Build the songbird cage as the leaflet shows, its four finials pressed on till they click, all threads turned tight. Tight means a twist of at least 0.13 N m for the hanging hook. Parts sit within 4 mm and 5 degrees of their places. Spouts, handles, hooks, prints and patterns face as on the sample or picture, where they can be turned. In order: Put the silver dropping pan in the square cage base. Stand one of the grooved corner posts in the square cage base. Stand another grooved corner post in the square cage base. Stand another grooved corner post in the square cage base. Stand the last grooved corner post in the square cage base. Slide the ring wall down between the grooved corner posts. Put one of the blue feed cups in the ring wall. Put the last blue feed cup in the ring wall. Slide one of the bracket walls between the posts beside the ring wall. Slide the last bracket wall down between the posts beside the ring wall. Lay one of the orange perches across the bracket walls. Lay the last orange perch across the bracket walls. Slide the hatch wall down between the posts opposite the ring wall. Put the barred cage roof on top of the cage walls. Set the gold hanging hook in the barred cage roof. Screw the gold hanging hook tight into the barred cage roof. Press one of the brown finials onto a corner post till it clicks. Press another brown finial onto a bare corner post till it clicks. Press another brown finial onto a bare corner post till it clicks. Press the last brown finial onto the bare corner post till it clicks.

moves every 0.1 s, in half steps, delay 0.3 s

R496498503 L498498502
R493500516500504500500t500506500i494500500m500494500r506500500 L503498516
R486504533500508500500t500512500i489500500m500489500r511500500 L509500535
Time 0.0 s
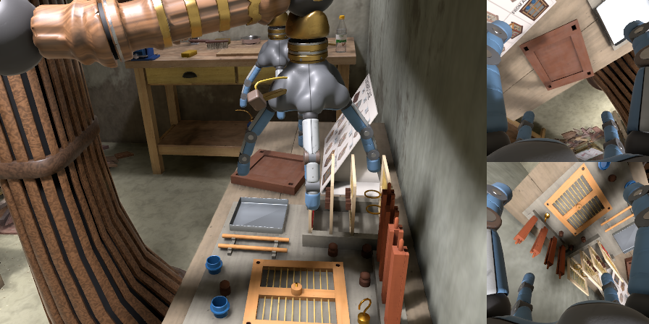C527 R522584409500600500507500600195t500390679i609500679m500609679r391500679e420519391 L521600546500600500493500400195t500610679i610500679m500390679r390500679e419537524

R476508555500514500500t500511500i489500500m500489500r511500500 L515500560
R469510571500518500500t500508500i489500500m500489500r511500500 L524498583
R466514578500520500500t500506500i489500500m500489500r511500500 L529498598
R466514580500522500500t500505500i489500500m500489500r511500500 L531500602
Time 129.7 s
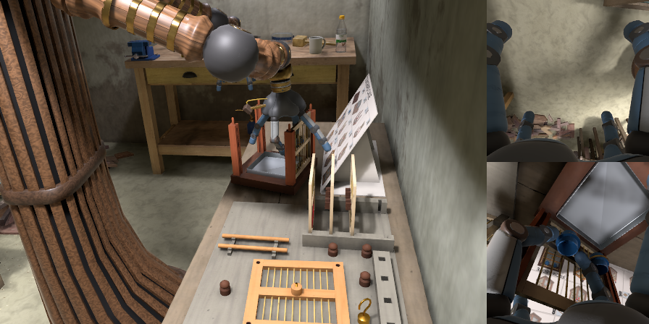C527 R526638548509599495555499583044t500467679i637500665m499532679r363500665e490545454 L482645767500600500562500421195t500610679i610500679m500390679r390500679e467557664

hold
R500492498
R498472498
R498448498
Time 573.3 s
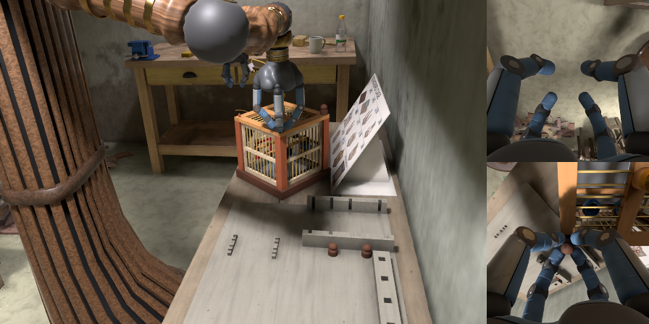C527 R519610527500600500599500490021t500480678i520500679m500520678r480500678e486529428 L482645767499600500562500421060t500540679i540500679m500460678r460500678e473547666

Ri502500501
hold
R498500498i499500500
hold
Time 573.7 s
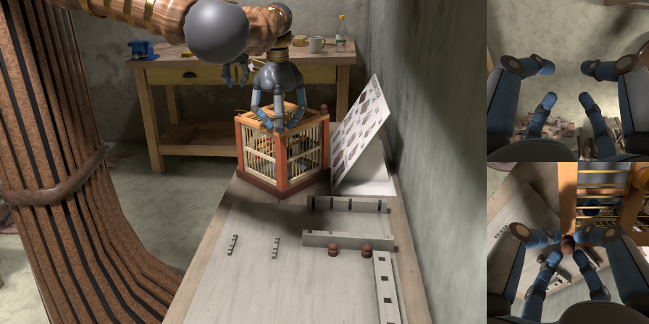C527 R519610526500600499599500490033t500473678i527500679m500527679r473500679e486529428 L482645767499600500562500421060t500540679i540500679m500460678r460500678e473547666

hold
R498492498
R498476498
R498458498
R498440498e508472500
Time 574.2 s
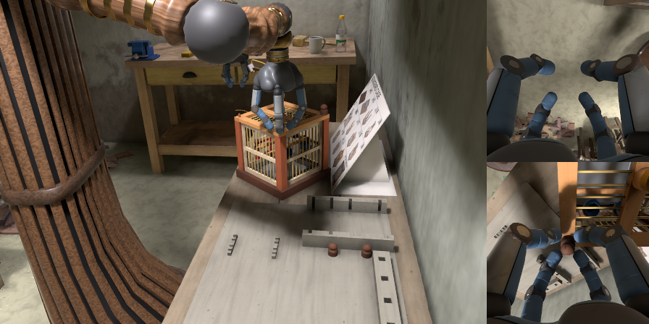C527 R519611527500600499599500490034t500474679i526500679m500527679r473500679e486529428 L482645767499600500562500421060t500540679i540500679m500460678r460500678e473547666

R498430498e510464500
R498430498e511462502
R498440498e509470502
R498454498e507478503
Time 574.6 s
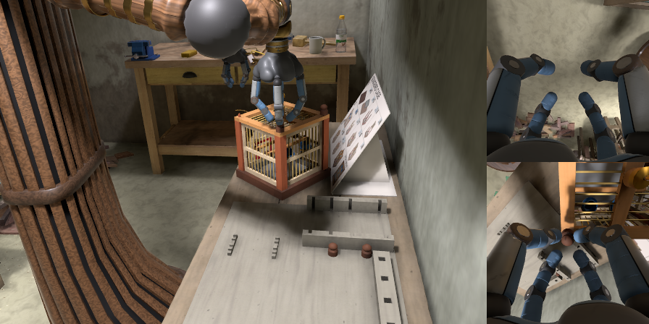C527 R519598527501600500599499489034t500474679i526500679m500527679r473500679e487523427 L482645767499600500562500421060t500540679i540500679m500460678r460500678e473547666

R496472499e508484509
R498486498
hold
hold
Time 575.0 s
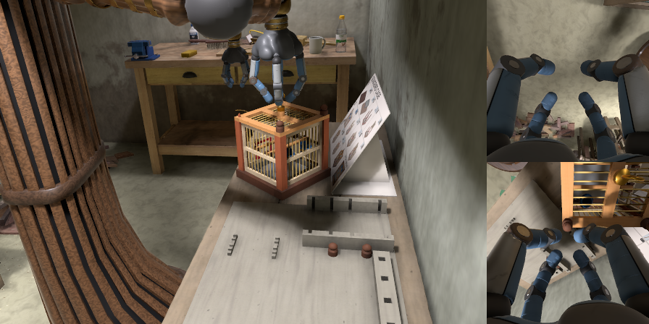C527 R519588527501600500599499490034t500474679i526500679m500527679r473500679e489518427 L482645767499600500562500421060t500540679i540500679m500460678r460500678e473547666

hold
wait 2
R497500496
hold
hold
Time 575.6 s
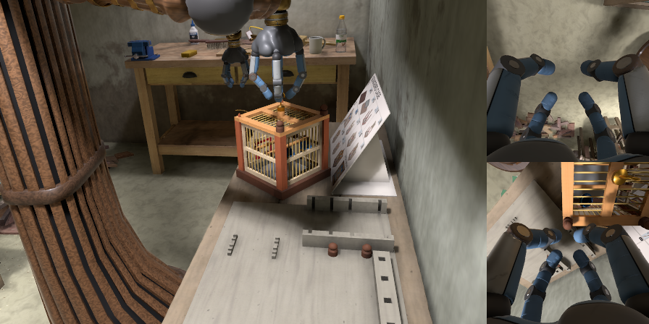C527 R519588527500600499599500490034t500474679i526500679m500527679r473500679e489518427 L482645767499600500562500421060t500540679i540500679m500460678r460500678e473547666

Ri501500500
Rt500492503i513500504m500508503r488500504
Rt500467508i540500509m500532507r460500508
Rt500439506i583500499m500561505r418500499
Rt500439499i598500479m500570497r402500479
Rt500452492m500552492r429500476
Rt500474493i535500481
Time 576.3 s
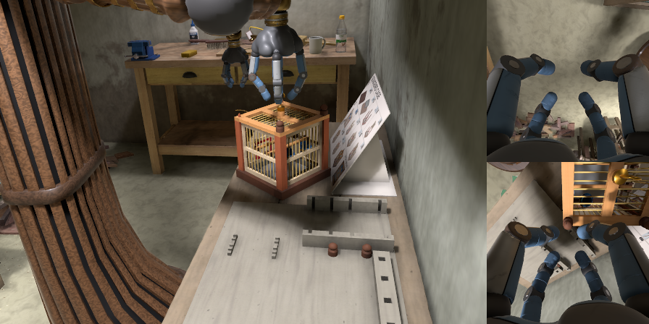C527 R519588527500600499599500490075t500451685i552500686m500546685r448500686e489518427 L482645767499600500562500421060t500540679i540500679m500460678r460500678e473547666

Ri516500489r484500489
Ri509500493r489500492
Ri507500495
Rt500504500m500498500
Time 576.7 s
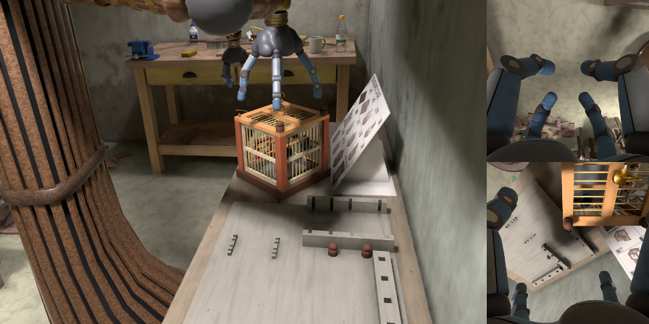C527 R519588527500600499599500490195t500391679i639500663m500608679r361500663e489518427 L482645767499600500562500421060t500540679i540500679m500460678r460500678e473547666

R501506484500502500500t500511500m500492500
R506518468t500512500m500487500
R512526455500502500500t500510500m500488500
R515528450500502500500t500506500m500488500
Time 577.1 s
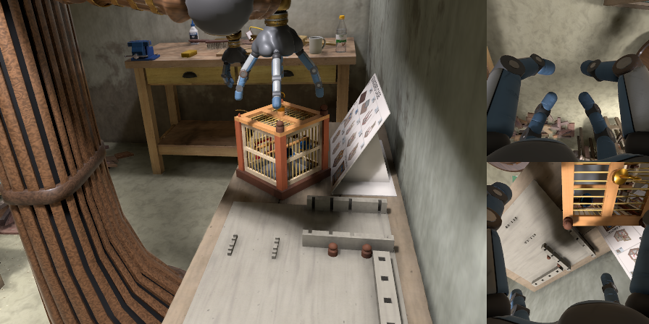C527 R519589525500600499599500489191t500395679i644500659m500606679r356500659e488518426 L482645767499600500562500421060t500540679i540500679m500460678r460500678e473547666

R515530450502504500500t500505500m500488500
R514534453t500505499m500488500e481512475
R512534453500502500500t500506499m500488500
R513532453t500508500m500488500
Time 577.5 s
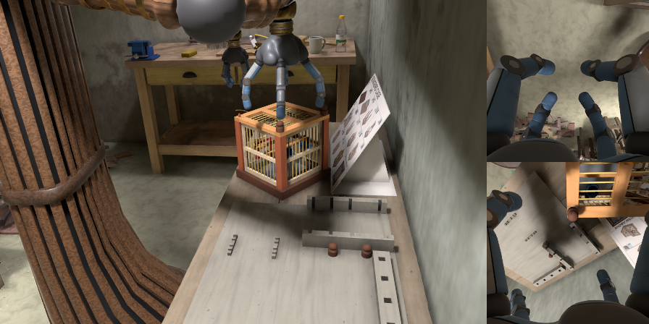C527 R523595516500600500599500487163t500406679i644500659m500589679r356500659e483522419 L482645767499600500562500421060t500540679i540500679m500460678r460500678e473547666

R514534453500504500500t500508500m500488500
R514534453t500509500m500488500
R513536451t500508500m500488500
R514534453500502498500t500509500m500488500e483510483
